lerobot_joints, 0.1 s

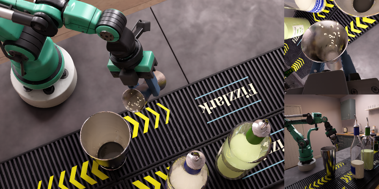R joints -4 -35 92 -9 69 87, 252 -9 198, 37 -13 -92, -92 -18 -35, 28. Camera 365 -300 1026, -13 32 -94, 93 37 -1
{"j1.pos": -4.3, "j2.pos": -34.7, "j3.pos": 91.7, "j4.pos": -9.5, "j5.pos": 68.8, "j6.pos": 86.8, "grip.pos": 37}

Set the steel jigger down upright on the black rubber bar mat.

{"j1.pos": -14.9, "j2.pos": -27.0, "j3.pos": 101.4, "j4.pos": -21.2, "j5.pos": 73.8, "j6.pos": 95.9, "grip.pos": 0}
